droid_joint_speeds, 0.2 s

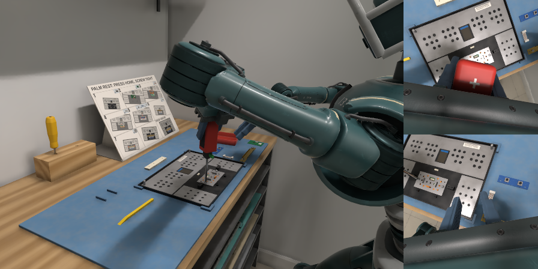R joints 78 62 -78 125 -111 57 -153, 474 -151 123, 51 42 -75, 64 -77 0, 34. L joints 115 33 -104 113 88 -66 57, 473 60 179, 40 -18 -90, -42 -91 0, 42. Torso joints 314. Base. Camera 31 737 458, 53 -78 -33, -81 -58 5

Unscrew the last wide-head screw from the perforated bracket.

[0.00, -0.01, 0.00, -0.01, 0.00, 0.00, 0.00, 0.69, -0.04, -0.01, -0.02, 0.00, -0.05, 0.02, 0.00, 0.71, -0.001, 0.000, 0.000, 0.00]
